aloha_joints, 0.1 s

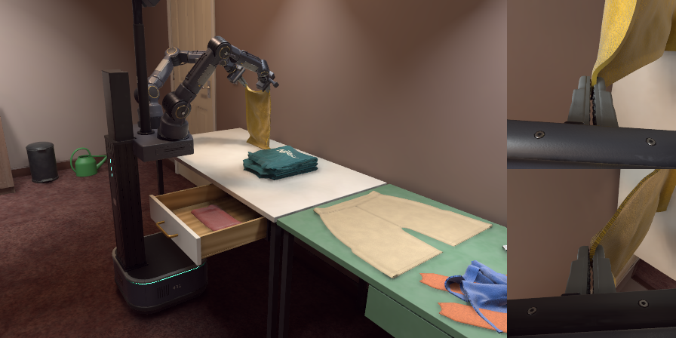R joints -3 34 1 78 29 33 54, 674 -109 1169, 59 54 -60, -72 0 -69, 3. L joints 18 47 60 80 -90 61 -36, 674 132 1169, 69 0 -72, -72 0 -69, 3. Torso joints 591. Base. Camera -693 -1946 1491, 54 77 -33, 82 -56 2
[0.321, 0.823, 1.052, 1.399, -1.568, 1.058, -0.624, 0.03, -0.056, 0.598, 0.010, 1.355, 0.502, 0.568, 0.938, 0.03, 0.591, 0.000, 0.000, 0.000]

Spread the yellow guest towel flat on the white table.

[0.382, 0.769, 1.056, 1.570, -1.578, 1.035, -0.513, 0.00, -0.019, 0.530, 0.048, 1.533, 0.538, 0.488, 0.878, 0.00, 0.590, 0.000, 0.000, 0.000]
